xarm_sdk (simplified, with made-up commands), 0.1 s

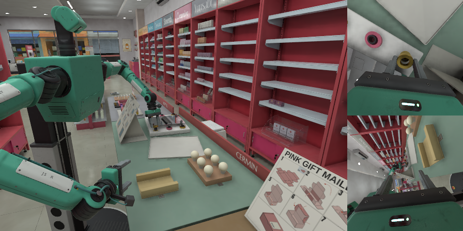R 412 -350 183, 22 96 -16, 0 -16 -99, 74. L 376 449 72, 15 -19 -97, -79 -61 0, 44. Base. Camera 646 -1005 618, -8 95 -30, 100 8 -2
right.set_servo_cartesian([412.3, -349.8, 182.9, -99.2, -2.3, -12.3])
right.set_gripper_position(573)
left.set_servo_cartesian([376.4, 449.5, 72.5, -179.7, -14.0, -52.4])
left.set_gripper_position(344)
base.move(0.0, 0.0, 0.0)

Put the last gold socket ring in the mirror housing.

right.set_servo_cartesian([412.3, -349.8, 182.9, -99.1, -2.3, -12.3])
left.set_servo_cartesian([379.4, 446.7, 68.4, -179.5, -12.7, -52.4])
left.set_gripper_position(267)
base.move(-0.1, 0.1, 0.0)
